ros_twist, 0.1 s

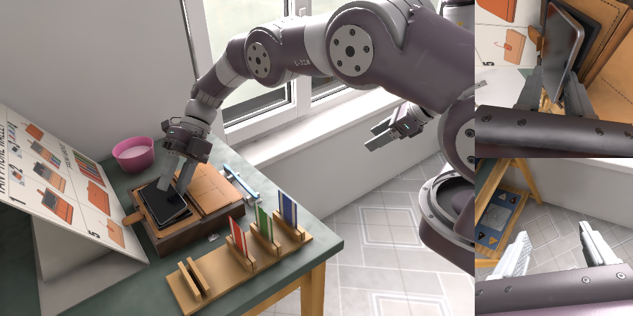R 461 -158 -9, 62 33 -71, 48 -88 1, 69. L 532 402 71, -33 70 -64, -1 -68 -73, 32. Base. Camera -34 528 499, 74 -38 -56, -53 -84 -12

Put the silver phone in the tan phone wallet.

right_twist: {linear: {x: 0.000, y: 0.000, z: 0.000}, angular: {x: 0.00, y: 0.00, z: 0.00}}
right_gripper: {position: 0.070}
left_twist: {linear: {x: 0.002, y: -0.009, z: -0.006}, angular: {x: -0.53, y: -0.01, z: 0.00}}
left_gripper: {position: 0.032}
cmd_vel: {linear: {x: 0.000, y: 0.000}, angular: {z: 0.00}}
